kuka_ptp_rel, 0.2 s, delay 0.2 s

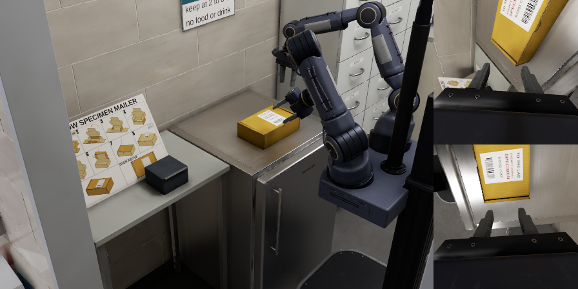R joints -24 37 -13 77 -8 70 -70, 533 -113 212, 1 8 -100, 100 -7 0, 46. L joints -23 33 24 129 83 -66 -139, 429 64 167, 73 21 -66, -63 -18 -75, 58. Torso joints 550. Base. Camera -598 1487 1122, 59 -61 -53, -73 -69 -2

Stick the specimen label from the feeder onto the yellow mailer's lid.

R: PTP_REL {A1 -0.13, A2 -0.29, A3 -0.06, A4 0.54, A5 -0.10, A6 -0.56, A7 0.13}
R: GRIP(80.4)
L: PTP_REL {A1 -0.03, A2 -0.02, A3 0.00, A4 0.05, A5 0.01, A6 -0.02, A7 0.05}
L: GRIP(79.8)
